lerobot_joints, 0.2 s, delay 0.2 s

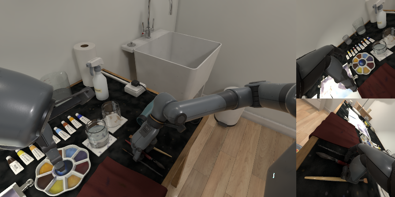R joints 21 56 -44 123 64 -57 -19, 453 -96 2, 1 -1 -100, 28 96 0, 6, tips 17 30 107, 25 62 108, 6 44 75, -13 40 67. L joints 75 78 -57 113 -107 76 -125, 540 153 260, 0 0 -100, -100 0 0, 96, tips 17 13 122, 29 -106 124, 6 -107 125, -18 -107 121. Torso joints 585. Camera 248 190 570, 43 -64 -63, -81 -58 3
{"right_j1.pos": 21.1, "right_j2.pos": 55.7, "right_j3.pos": -43.8, "right_j4.pos": 123.5, "right_j5.pos": 64.5, "right_j6.pos": -56.7, "right_j7.pos": -19.3, "right_grip.pos": 6, "right_thumb_x.pos": 17.5, "right_thumb_y.pos": 30.1, "right_thumb_z.pos": 107.3, "right_index_x.pos": 25.3, "right_index_y.pos": 61.6, "right_index_z.pos": 108.0, "right_middle_x.pos": 5.6, "right_middle_y.pos": 43.9, "right_middle_z.pos": 74.8, "right_ring_x.pos": -13.1, "right_ring_y.pos": 40.2, "right_ring_z.pos": 66.7, "left_j1.pos": 75.2, "left_j2.pos": 78.2, "left_j3.pos": -56.7, "left_j4.pos": 113.0, "left_j5.pos": -107.4, "left_j6.pos": 75.5, "left_j7.pos": -125.2, "left_grip.pos": 100, "left_thumb_x.pos": 16.8, "left_thumb_y.pos": 12.6, "left_thumb_z.pos": 122.0, "left_index_x.pos": 29.1, "left_index_y.pos": -105.9, "left_index_z.pos": 123.5, "left_middle_x.pos": 5.6, "left_middle_y.pos": -106.9, "left_middle_z.pos": 124.6, "left_ring_x.pos": -18.0, "left_ring_y.pos": -107.0, "left_ring_z.pos": 121.0, "t1.pos": 585.5}

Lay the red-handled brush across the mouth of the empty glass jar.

{"right_j1.pos": 21.0, "right_j2.pos": 56.1, "right_j3.pos": -43.8, "right_j4.pos": 123.4, "right_j5.pos": 64.7, "right_j6.pos": -57.0, "right_j7.pos": -19.5, "right_grip.pos": 0, "right_thumb_x.pos": 17.4, "right_thumb_y.pos": 35.1, "right_thumb_z.pos": 107.3, "right_index_x.pos": 25.2, "right_index_y.pos": 56.4, "right_index_z.pos": 108.8, "right_middle_x.pos": 5.6, "right_middle_y.pos": 44.0, "right_middle_z.pos": 74.8, "right_ring_x.pos": -13.1, "right_ring_y.pos": 40.2, "right_ring_z.pos": 66.8, "left_j1.pos": 75.3, "left_j2.pos": 78.1, "left_j3.pos": -56.7, "left_j4.pos": 112.9, "left_j5.pos": -107.4, "left_j6.pos": 75.6, "left_j7.pos": -125.3, "left_grip.pos": 100, "left_thumb_x.pos": 16.8, "left_thumb_y.pos": 12.6, "left_thumb_z.pos": 122.0, "left_index_x.pos": 29.1, "left_index_y.pos": -105.9, "left_index_z.pos": 123.5, "left_middle_x.pos": 5.6, "left_middle_y.pos": -106.9, "left_middle_z.pos": 124.6, "left_ring_x.pos": -18.0, "left_ring_y.pos": -107.0, "left_ring_z.pos": 121.0, "t1.pos": 585.1}
